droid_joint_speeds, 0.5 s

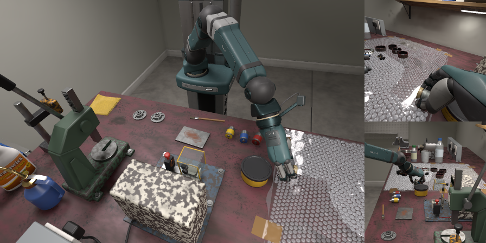R joints -40 40 70 26 46, 610 505 927, -8 49 -87, 100 9 -4, 25, tips 15 28 124, 21 67 125, 4 67 125. Torso joints 469. Camera 1002 410 1452, -62 -37 -69, -40 91 -12

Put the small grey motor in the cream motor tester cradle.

[0.17, -0.50, 0.56, -0.35, -0.23, 0.90, 0.002, 0.009, -0.004, 0.000, -0.006, -0.001, -0.002, -0.003, -0.001, 0.000]
